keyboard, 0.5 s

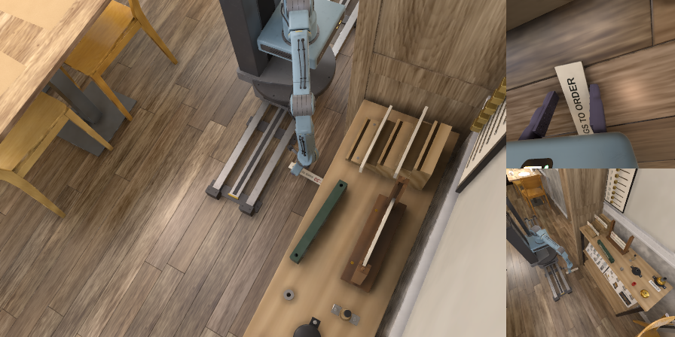R -61 2006 842, -26 95 16, 56 1 83, 50. Base. Camera 2021, -14 91 38, 99 15 0

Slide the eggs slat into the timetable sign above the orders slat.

> a1 s2 x43
